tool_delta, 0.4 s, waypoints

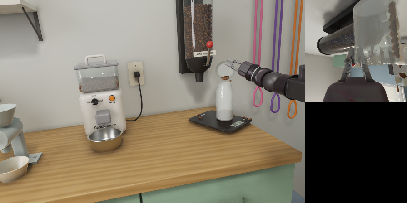R 311 119 951, -61 -36 70, -54 84 -3, 6. Camera 378, -2 27 96, 100 8 0

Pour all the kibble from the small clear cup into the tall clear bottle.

R491502498499495488494
